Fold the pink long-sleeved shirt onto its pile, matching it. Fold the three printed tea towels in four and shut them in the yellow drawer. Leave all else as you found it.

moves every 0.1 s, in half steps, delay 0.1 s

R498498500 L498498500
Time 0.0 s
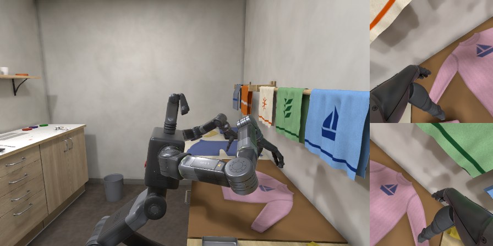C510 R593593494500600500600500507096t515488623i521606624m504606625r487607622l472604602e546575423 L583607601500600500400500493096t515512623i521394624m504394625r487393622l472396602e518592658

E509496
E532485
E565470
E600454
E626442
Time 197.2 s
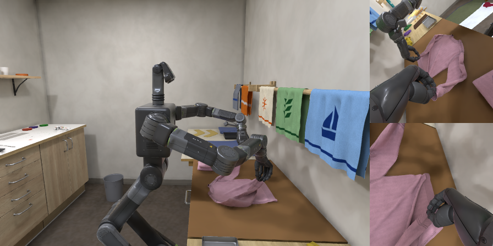C510 R598627530477595481573530562000t516545621i520559624m504559624r487557621l473559610e539577466 L589610597501600505506495600000t515456622i521444624m504445624r488448621l472446609e529547657

R507542524496508504500
R505534516496506502500
R505526510498504502500
R502514504
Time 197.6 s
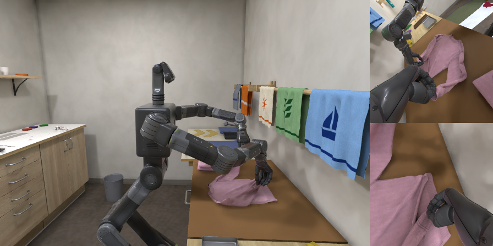C510 R599635536473594480575534557000t516545621i520559624m504559624r487557621l473559610e540579475 L589610597501600505506495600000t515456622i521444624m504445624r488448621l472446609e529547657

hold
hold
hold
hold
hold
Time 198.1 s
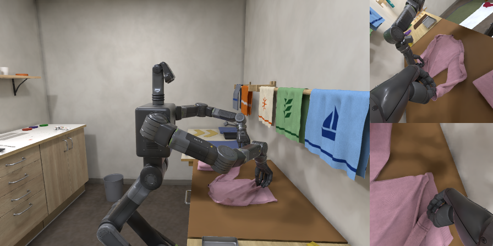C510 R600637536472594480575534556000t516545621i520559624m504559624r487557621l473559610e540580477 L589610597501600505506495600000t514456622i521444624m504445624r488448621l472446609e529547657

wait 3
Lt502494498
hold
hold
Li499506499
hold
Li500507498m500502499
Lt502492498r500501500l501501500
Lt502492497
hold
Li499507498m501502500r500501500
hold
R498498500
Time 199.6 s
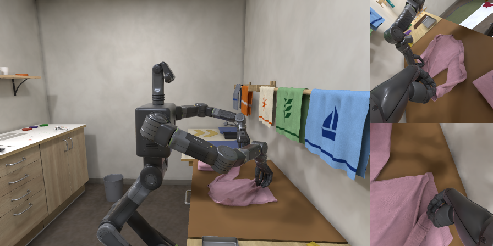C510 R600637536472594480575534556000t516545621i520559624m504559624r487557621l473559610e540580477 L589610597501600505506495600000t514456622i522445625m504445624r488449621l473447609e529547657

R498498506500498500500 Li499507497m500502499
R499498514500496500500 Ll500501500
R497498518500494500500
R497498520500492498500e505494518
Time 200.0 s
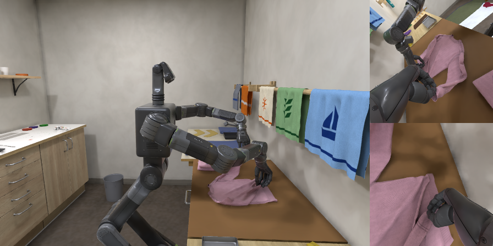C510 R600637538473594479575535557000t516545621i520559624m504559624r487557621l473559610e540579478 L589610597501600505506495600000t514456622i521445625m504446624r488449621l473447609e529547657

R497500520500492498500e505492520
R499502518500492498500e505494520
R497506516
R497510514500496500500
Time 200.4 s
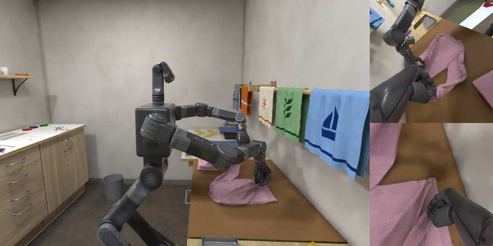C510 R600638542474594477572534561000t516545621i520559624m504559624r487557621l473559610e541578481 L589610597501600505506495600000t514456622i521445625m504446624r488449621l473448609e529547657

R497512510
R498512506
R498506502
hold
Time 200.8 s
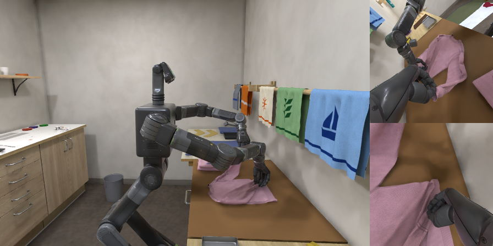C510 R600641544474594477571534561000t516545621i520559624m504559624r487557621l473559610e541579484 L589610597501600505506495600000t514456622i521445625m504446624r488449621l473448609e529547657

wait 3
R498498500
hold
R500496502
Rt501500500i500498500r500501500l500501500
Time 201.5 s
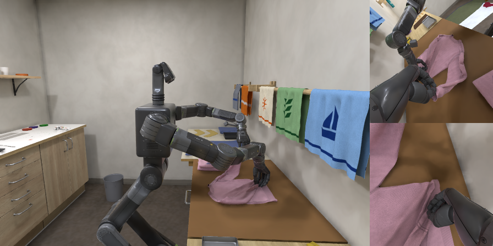C510 R600641544475594477571534561000t516545621i520559624m504559624r487557621l473559610e541579485 L589610597501600505506495600000t514456622i521445625m504446624r488449621l473448609e529547657

R502494502t500493502i500501501m500502501r500504500l500504500
Rt499485504i501505502m500506502r500507500l500507500
R502494502t499487503i501504501m500504501r500505500l500505500
R502492502502498498500t500488502i500506501m500506501r500506500l500506500
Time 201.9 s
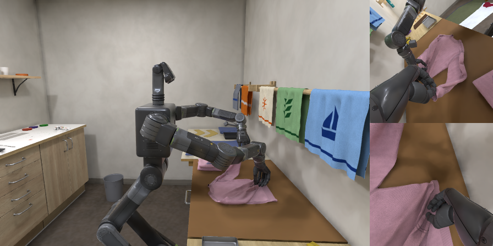C510 R601640545475594477571534561011t515536623i521562625m504562625r487562621l473564610e541579485 L589610597501600505506495600000t514456622i521445625m504446624r488449621l473448609e529547657

R502488504506498496500t500497500i500501500m500501500r500501500l500501500
R504482504508500494500t500495500i500505500m500504500r500504500l500505500
R504478502507500492500t500499500i500501500m500501500r500501500l500501500
R506472502507500492500t500495500i500505500m500505500r500505500l500505500
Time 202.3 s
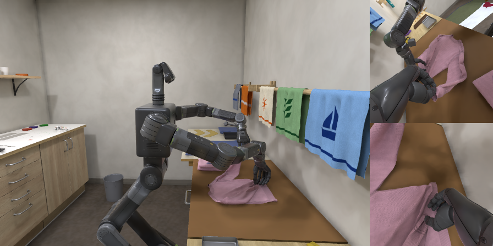C510 R602638546477595480572530563023t515528624i521566625m504566625r487566621l472568610e541579485 L589610597501600505506495600000t514456622i521445625m504446624r488449621l473448609e529547657

R506468504507498492500t500498500i500501500m500501500r500502500l500502500 L498496498
R504466504507500492500t500495500i500505500m500505500r500505500l500505500
R502466500507500492500t500498500i500501500m500501500r500501500l500502500 L498496498
R498466494508496494500t500496500i500503500m500503500r500503500l500503500
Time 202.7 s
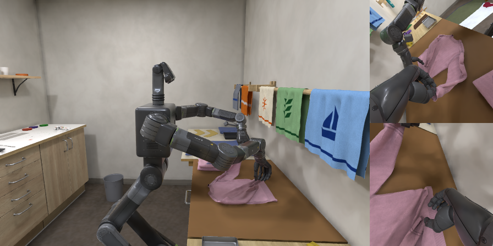C510 R603633547483597484573523564031t515524624i521570625m504570625r487571621l472573610e541578481 L589610597501600505506495600000t514456622i521445625m504446624r488449621l473448609e529547657

R493464488508490494500t500498500
R487460477508488496500
R482456467506486496500t500499500i500501500m500501500r500501500
R477454455506486496500i500501500m500501500
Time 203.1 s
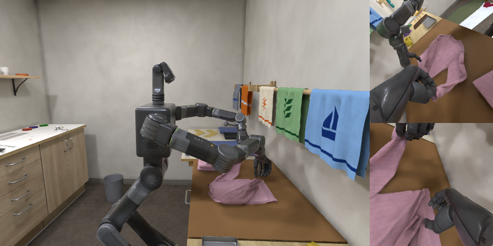C510 R602626544488599488570517570035t515522624i521572625m504572625r487572621l472574610e541578475 L589610597501600505506495600000t514456622i521445625m504446624r488449621l473448609e529547657

R473452450506486496500t500499500i500501500m500501500r500501500l500501500 L498496496
R468454442508488496500e483490425
R466454438506488496500 L498496498500498500500
R468460434506488496500 L498496496502496500500
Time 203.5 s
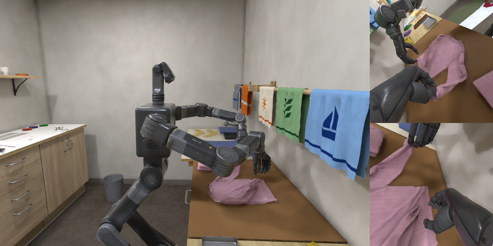C510 R598618535492599491564512576037t515521624i521573625m504573625r487573621l472575610e538577462 L589610596501600505506495600000t514456622i521445625m504446624r488449621l473448609e529547656

R468464434506486496500t500499500i500501500m500501500r500501500l500501499 L498496494504490500500
R470474434506486496500 L499494488504488502500
R472480436506486496500 L501494484504486502500
R476490437506486498500 L501492478504488500500
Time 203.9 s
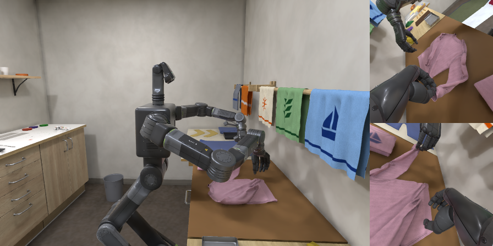C510 R592612523496600494557507582038t515521624i521574625m504574625r487574621l472576609e532576448 L589609595500600507500493600000t514456622i521445625m504446624r488449621l473448609e529546657

R478494439504484498500 L500492474504488500500
R478498439504482500500 L502490468504486500500
R478500439502482500500t500501500i500499500m500499500r500499500l500499500 L504490464504486502500
R480500437502482500500 L504488462506486500500e521484479
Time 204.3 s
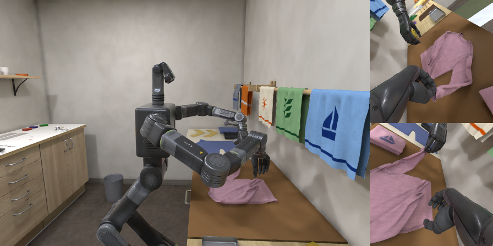C510 R588611512498600497548503588038t515520624i521574626m504574625r487574621l472576609e526576439 L590608591499600510491490599000t514456622i521445625m504446624r488449621l473448609e530545655

R480500435502482500500 L504488460506488500500e519482479
R482502435502484500500 L503486458504488500500e522480475
R482502433502484500500 L503488456504486500500
R482504433502482500500 L505486454504486500500
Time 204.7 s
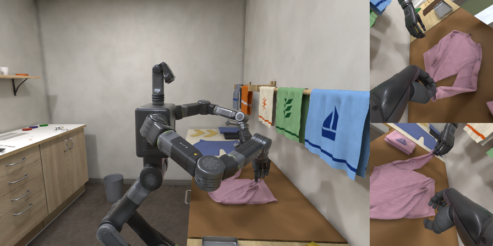C510 R585611499499600498538502592036t515521624i521573625m504573625r487573621l472575609e520575431 L591606583497599513483487598000t514456622i521445625m504446624r488449621l473448609e533542651

R482504431504482500500i500499500m500499500r500499500l500499500e466490470 L505486452504486500500
R482506429504482498500t501503500i500498500 L505486452504488500500
R484508429502484498500t501500500i500499500 L505488454504488500500
R487508449500488500500 L502492468504490500500
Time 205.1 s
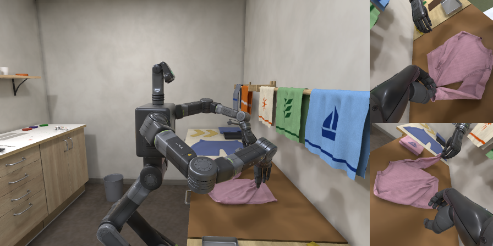C510 R582613486500600500527500596034t515522624i521571625m504572625r487573621l472575609e513574425 L592604574496599516475484595000t514456622i521445625m504446624r488449621l473448609e538538646

R495502476500494500500t500499500
L498496498
hold
hold
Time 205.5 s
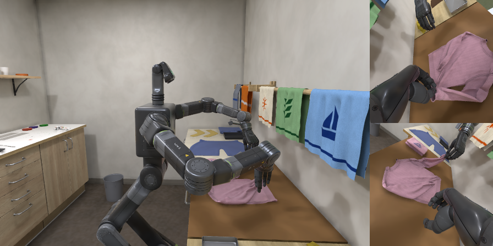C510 R581614481500600501523499597035t515522624i521571625m504572625r487573621l472574609e510574423 L593603571495598517471482594000t514456622i521445625m504446624r488449621l473448609e540537643

hold
hold
R498498502
R498496504
hold
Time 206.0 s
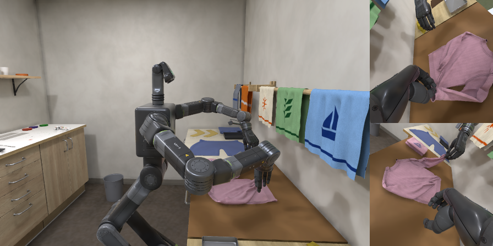C510 R581614481500600500523500597035t515522624i521571625m504572625r487573621l472574609e510574423 L593603571495598517472483594000t514456622i521445625m504446624r488449621l473448609e540537643

hold
hold
L499500490500496502500
L501502478500494502500
L504504462502488502500
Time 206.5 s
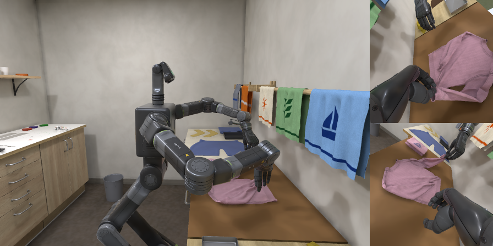C510 R581613482500600500523500597035t515522624i521571625m504572625r487573621l472574609e510574423 L593603571495598517471482594000t514456622i521445625m504446624r488449621l473448609e540537643

L505508454504486502500
L505512446504482502500
L504516442504480502500
L506520439504478502500e528490440
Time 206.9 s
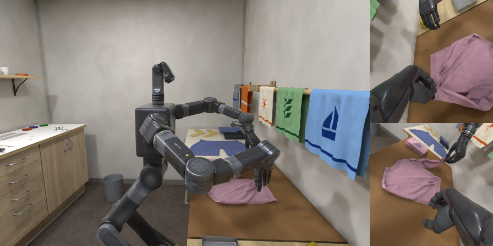C510 R581613482500600500523500597035t515522624i521571625m504572625r487573621l472574609e511574423 L594605562492598518463480591000t514456622i521445625m504446624r488449621l473448609e544536636

L506522439504478502500
L507524443506480502500
L507526445504482502500
L507532449504486502500
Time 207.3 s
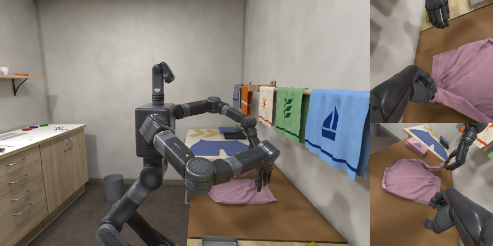C510 R581613482500600500523500597035t515522624i521571625m504572625r487573621l472574609e511574423 L595610551487597520451476584000t514456622i521445625m504446624r488449621l473448609e549535624

L507536449504488502500
L505542452504488502500
L507544455504488502500
L507548455504490502500
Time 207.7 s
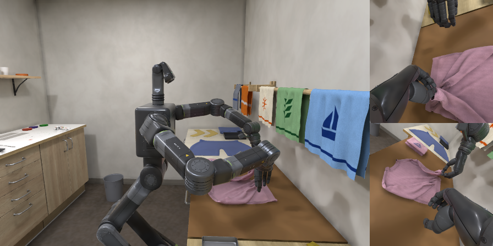C510 R581613482500600500523500597035t515522624i521571625m504572625r487573621l472574609e510574423 L597617541483596522444473578000t514456622i521445625m504446624r488449621l473448609e552539613

L505550458504490502500e508530437
L503550458504492502500e506532436
L504546460504492502500e502530438
L504544462504494502500
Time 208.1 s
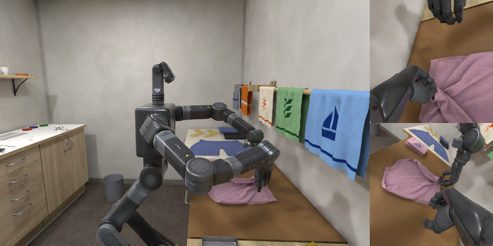C510 R581613482500600500523500597035t515522624i521571625m504572625r487573621l472574609e510574423 L598626532480595523440469574000t514456622i521445625m504446624r488449621l473448609e554544601

R498498502 L502538468502496502500
L501532476502498502500
L501522482502498502500
L500512492
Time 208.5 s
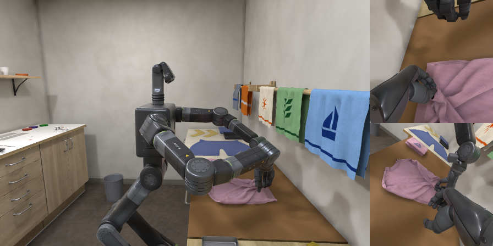C510 R581614482500600500523500597035t515522624i521571625m504572625r487573621l472574609e511574423 L599635525477594525438466571000t514456622i521445625m504446624r488449621l473448609e554552590

hold
hold
hold
hold
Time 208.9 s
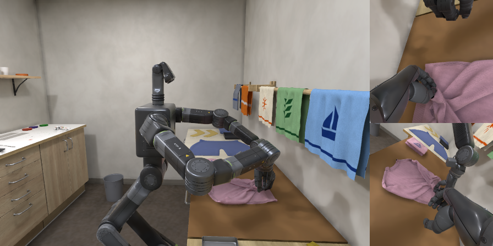C510 R581614482500600500523500597035t515522624i521571625m504572625r487573621l472574609e511574423 L599636524477594526438465570000t514456622i521445625m504446624r488449621l473448609e554553589

hold
hold
L500498504
hold
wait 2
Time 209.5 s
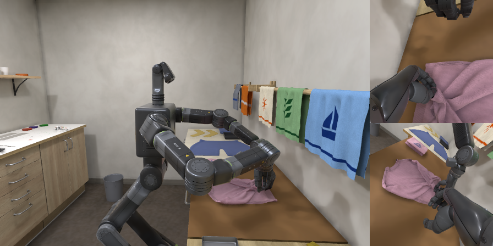C510 R581614482500600500523500597035t515522624i521571625m504572625r487573621l472574609e511574423 L599636525477594525438466570000t514456622i521445625m504446624r488449621l473448609e554553589

L498500500
L500504498
L500508496
L500510496
L498510496500500498500
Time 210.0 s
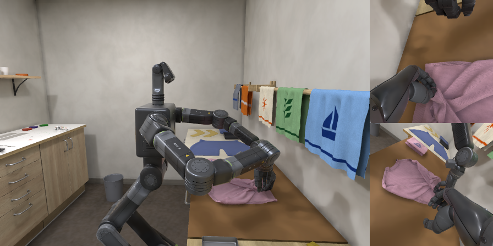C510 R581614482500600500523500597035t515522624i521571625m504572625r487573621l472574609e511574423 L599638524477594526438465570000t514456622i521445625m504446624r488449621l473448609e553554588

L498508498
L498504500
hold
hold
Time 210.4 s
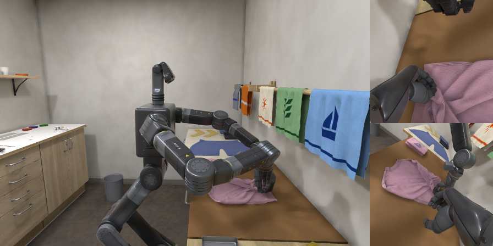C510 R581614482500600500523500597035t515522624i521571625m504572625r487573621l472574609e511574423 L600639523478594526438466570000t514456622i521445625m504446624r488449621l473448609e553555587

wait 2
L498496500t502493498l500499500
R500498504 Lt501500500i500502499m500499500r500496500l499495500
R502500504 L500496500t501507502i500498500m500496501r500492500l499492500
R504500504 L500498500t501509502i500497500m500496501r500492500l499492500
R504500504502502500500 L502498498t501512502i500493501m500494501r500492500l500493500
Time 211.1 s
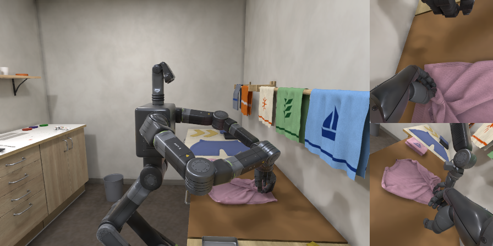C510 R582614482500600500523500597035t515522624i521571625m504572625r487573621l472574609e511574423 L600639523478594526438466570001t515460623i521444625m504443625r488444621l472442609e553555587

R506500506 Lt500506501i500496500m500497500r500497500l501497500
R506502506 L502494498t500506500i500494500m500494500r500494500l501494500
R508502505r500499500 L500494498t500501500i500499500m500498500r500498500l500497500
R508502505500502500500t500501500 L502490498496500498500t500504500i500495500m500495500r500495500l500494500
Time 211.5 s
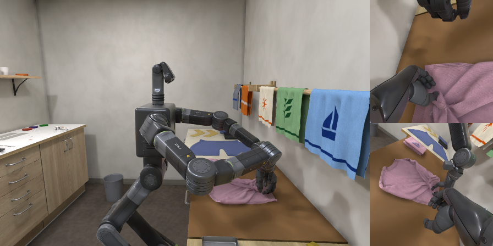C510 R583615482500600501524499597035t515522624i521571625m504572625r487573621l472574609e512575424 L600639522477594526438466570017t515469624i521437625m504437625r488437621l473435609e553556586

R508500505 L502488498494500494500t500502500i500498500m500498500r500498500l500498500
R508502505502502498500 L506480496492500493500t500505500i500496500m500496500r500495500l500496500
R508502505 L506476496492500493500t500502500i500498500m500498500r500498500l500498500
R508502505502502498500 L506470496492500493500t500504500i500496500m500496500r500496500l500496500
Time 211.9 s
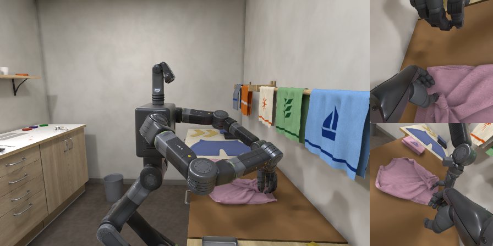C510 R585615483500600502525498597034t515522624i521571625m504572625r487572621l472574609e513575425 L602637521481596522437471572024t515473624i521434625m504433625r488433621l472431609e553554587

R508502507t500499500i500499500l500499500 L504468496492500493500t500502500i500498500m500498500r500498500l500498500
R508502507502502500500t500504500i500497500m500499500 L504466498492500493500t500505500i500496500m500496500r500496500l500496500
R508502505t499500500i500499500 L502468500492502495500
R510502505502502500500 L496468504494506494500
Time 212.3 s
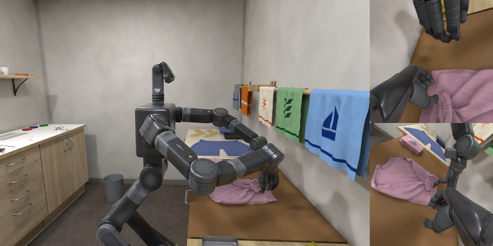C510 R587616484501600503526496597032t515524624i521570625m504571625r487572621l472574609e514576427 L603631520485597517435478573032t515476624i521430625m504430625r488429621l472427609e554551591

R510502505i500501500 L489466509494510494500t500501500
R508502505i500501500 L479462515494514496500
R508500505500502498500i500499500r500499500 L473460522492514497500
R508500507t500501500i499500500 L466458526492516497500
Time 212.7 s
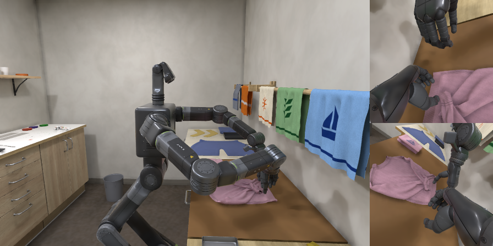C510 R589617485501600504527496596033t515522624i521570625m504571625r487572621l472574609e515577428 L601625521489599514440483578035t515478624i521429625m504428625r488428621l472426609e554547597

R508502507502502500500i499500500 L458460531494516496500
R508502505502502500500i500501500 L454460535494516496500e492464561
R508502505 L452464537494514496500e490466559
R508502505 L448466537494514496500e486472563
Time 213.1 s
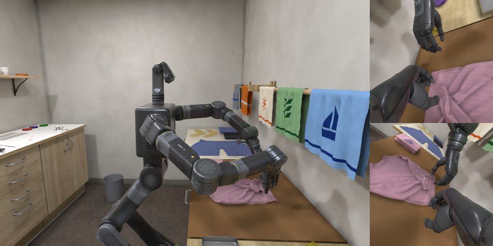C510 R591618486501600505528495596032t515523624i521570625m504571625r487571621l472574609e516577429 L594618527494599510448488585035t515478624i521429625m504428625r488428621l472426609e553542608

R508502505502502500500 L448470535494514496500
R510502505 L448476533494514496500
R510502505i500499500l500499500 L450482531494516496500
R510502505500502498500m500499500 L452488527494516498500
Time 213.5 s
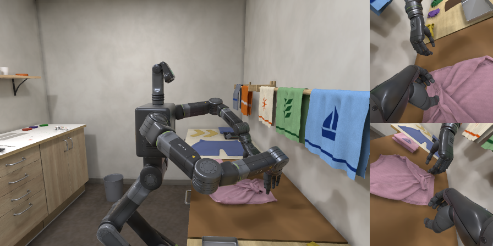C510 R593619486501600506529494596033t515523624i521571625m504571625r487571621l472574609e517578431 L584613533498600506456494589035t515478624i521429625m504428625r488428621l472426609e550537620

R508502505 L454492527496516500500
R508502505502502498500 L451494525498516500500
R508502505502502500500 L449496523498516500500e486498533
R508502505502502500500 L449496523498516500500e486498531
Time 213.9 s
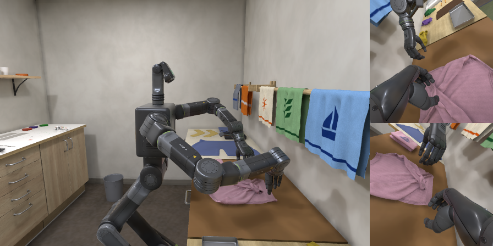C510 R596620487502600507530493595032t515523624i521570625m504570625r487571621l472573609e519578432 L574611538499600503467496594035t515478624i521429625m504428625r488428621l472426609e546537631

R508502505e508498505 L449496523498516500500e484496531
R506500506 L447496523498516500500e484498531
R506500504500502498500t500499500 L445496521496516500500
R504502504t500501500 L443498522496516500500
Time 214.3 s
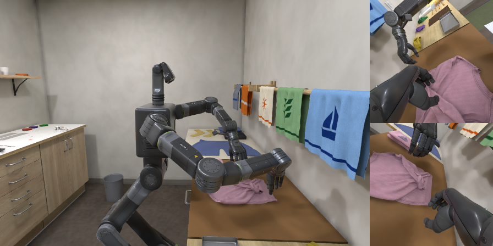C510 R597620488502600507531492595032t515523624i521570625m504570625r487571621l472573609e520578433 L566611542500600502476498597035t515478624i521429625m504428625r488428621l472426609e544536635

R504502504502502500500 L443498522498516500500
L441498522498516500500
R502498502 L445498519498514500500
L463498512498510500500
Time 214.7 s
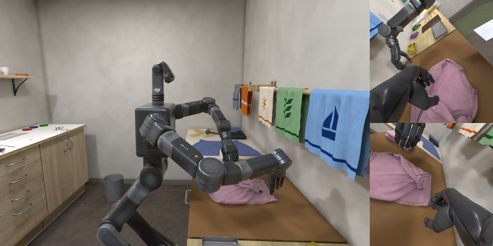C510 R598621488502600508532491594031t515524624i521570625m504570625r487571621l472573609e521578434 L556611545500600500486500599035t515478624i521429625m504428625r488428621l472426609e541537641

L482498505
hold
hold
hold
hold
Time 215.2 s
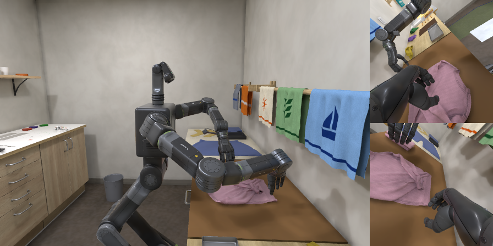C510 R599621488502600508532491594031t515524624i521570625m504570625r487571621l472573609e521578434 L552611546500600500489500599035t515478624i521429625m504428625r488428621l472426609e539537644

R500500506 L495502488502500500500e511490483
R503502510 L492506474504502500500
R505504514500498500500 L492510460504504500500
R507504516 L489514453506504500500
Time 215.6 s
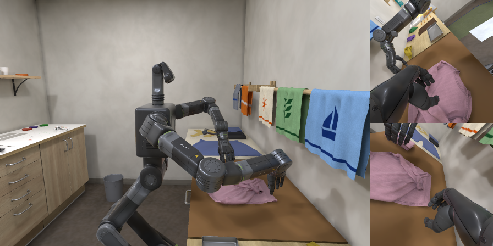C510 R599621490502600508532491594031t515524624i521570625m504570625r487571621l472573609e521579435 L552612544500600501490499599035t515478624i521429625m504428625r488428621l472426609e541536641

R507506520500496500500 L488518443506506500500
R509508523498496498500i500499500r500499500l501499500 L486520435508506500500
R509510523498496498500m500499500 L486520431508506500500
R510510525500496500500 L484522431510508499500e530506410
